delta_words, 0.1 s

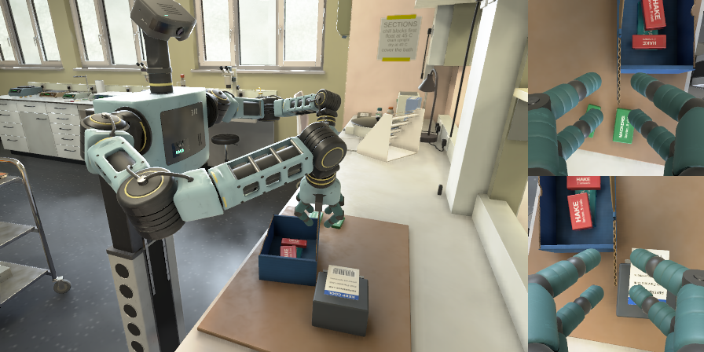R 122 358 668, 9 88 46, 98 0 -20, 24, tips 19 -20 131, 19 20 131, -19 20 131, -19 -19 131. L 189 358 997, -9 88 -46, -98 0 19, 24, tips 19 20 131, 19 -20 131, -19 -20 131, -19 19 131. Base. Camera 608, 0 36 93, 100 1 0

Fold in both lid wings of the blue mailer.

R right 0 open 1t500500500i500501500m500501500r500499500 L up 1 open 1t500500500i500500499m500500500r500500500 B500500500
